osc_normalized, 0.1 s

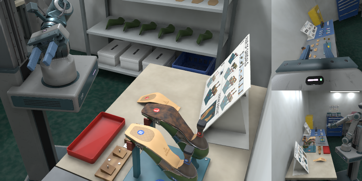R 189 -376 401, 3 -95 -31, -92 9 -37, 46. Camera 567 -1048 793, -14 81 -56, 99 14 -3

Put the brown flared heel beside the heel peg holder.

[0.106, 0.013, -0.034, 0.030, 0.048, 0.107, 0.16]
